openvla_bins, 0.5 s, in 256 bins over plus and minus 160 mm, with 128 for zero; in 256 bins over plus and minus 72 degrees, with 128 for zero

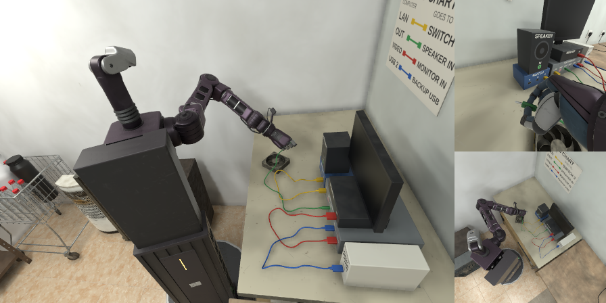R 284 -31 1026, 65 37 66, 47 48 -74, 2, tips 15 27 90, 16 45 92, 5 38 53, -9 36 48, -18 35 43. Base. Camera 1632, -18 -77 -62

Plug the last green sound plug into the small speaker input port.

140 172 70 134 158 169 0 129 127 129 128 129 129 128 128 128 128 128 128 128 128 128 128 128 128
